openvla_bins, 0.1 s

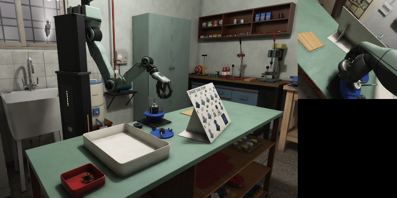R 105 -29 1402, 0 98 22, 84 11 -53, 51, tips 20 20 149, 31 90 150, 8 91 150, -13 52 68. Base. Camera 457, 0 -98 -22

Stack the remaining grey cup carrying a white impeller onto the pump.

123 118 119 127 123 127 81 128 128 128 128 128 128 128 128 128 128 128 128 128 128 128
